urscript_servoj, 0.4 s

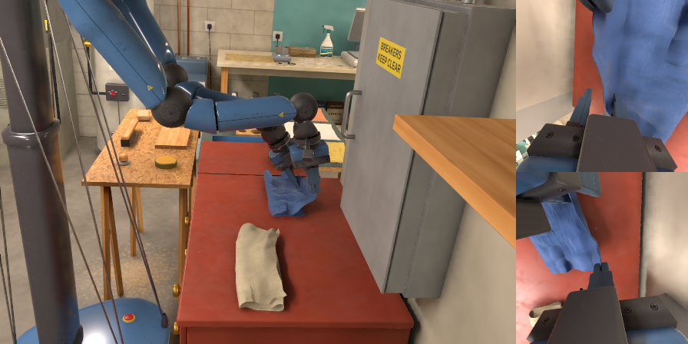R joints -4 30 68 -1 -84 -88, 667 -177 1003, 24 0 -97, 97 3 24, 2. L joints -30 29 57 -21 -57 -53, 661 -50 969, 58 0 -82, -82 1 -58, 38. Torso joints 844. Base. Camera 418 -1292 1530, 8 91 -40, 100 -6 6
servoj([-0.0717, 0.5287, 1.1808, -0.0135, -1.4645, -1.5299]) # right
rq_move(250) # right
servoj([-0.5312, 0.5105, 0.9945, -0.3592, -0.9888, -0.9260]) # left
rq_move(151) # left
set_torso([0.844])
set_base([0.000, 0.000, 0.0000])

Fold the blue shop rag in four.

servoj([-0.0717, 0.5282, 1.1812, -0.0137, -1.4637, -1.5298]) # right
rq_move(255) # right
servoj([-0.4941, 0.4741, 1.0578, -0.3157, -1.0141, -0.9850]) # left
